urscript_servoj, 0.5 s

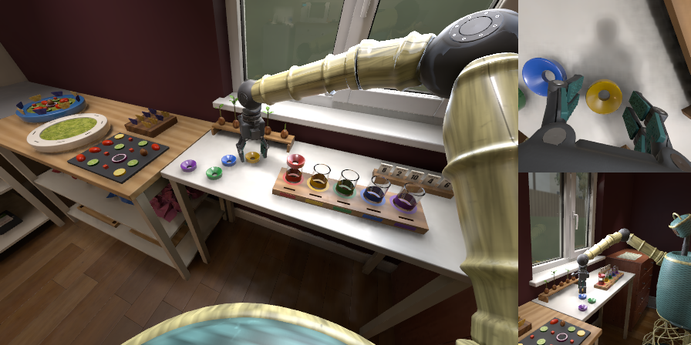R joints 119 2 59 84 -55 -68 36, 742 190 830, -1 0 -100, 50 -87 0, 78. Torso joints 442. Base. Camera 132 19 1298, 73 17 -67, 23 -97 0
servoj([2.0800, 0.0403, 1.0244, 1.4681, -0.9550, -1.1785, 0.6307])
rq_move(78)
set_torso([0.442])
set_base([0.000, 0.000, 0.0000])

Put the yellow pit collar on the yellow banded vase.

servoj([2.0769, 0.0391, 1.0190, 1.4716, -0.9574, -1.1705, 0.6328])
rq_move(135)
set_base([0.000, 0.000, -0.0003])
